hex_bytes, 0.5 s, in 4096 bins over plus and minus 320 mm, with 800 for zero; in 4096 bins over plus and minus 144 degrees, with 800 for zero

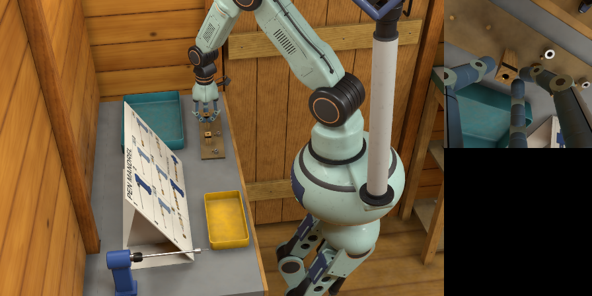R -86 1153 1583, 0 100 0, 7 0 -100, 24, tips 0 -39 146, 9 5 147, -9 5 146. Base. Camera 1219, -2 63 78, 100 3 0

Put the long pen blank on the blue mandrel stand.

8027EA881800800800D55800800800800800800800800800800800800
